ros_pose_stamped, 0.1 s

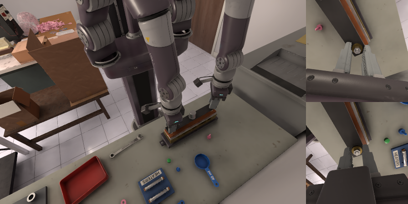R 391 -75 938, 0 0 -100, 97 -23 0, 24. L 391 150 938, 0 0 -100, -77 64 0, 24. Base. Camera 632 -238 1436, -60 25 -76, 48 87 -9
right_pose: {position: {x: 0.3905, y: -0.0751, z: 0.9381}, orientation: {x: 0.784, y: 0.621, z: -0.002, w: 0.000}}
right_gripper: {position: 0.0241}
left_pose: {position: {x: 0.3907, y: 0.1503, z: 0.9382}, orientation: {x: 0.424, y: -0.906, z: 0.001, w: 0.000}}
left_gripper: {position: 0.0242}
base: {forward: 0.0000, left: 0.0000, turn_left: 0.000}

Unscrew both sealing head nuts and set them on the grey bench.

right_pose: {position: {x: 0.3901, y: -0.0748, z: 0.9384}, orientation: {x: 0.913, y: 0.408, z: -0.002, w: 0.000}}
left_pose: {position: {x: 0.3903, y: 0.1507, z: 0.9383}, orientation: {x: 0.188, y: -0.982, z: 0.001, w: 0.001}}
base: {forward: -0.0001, left: 0.0000, turn_left: 0.000}
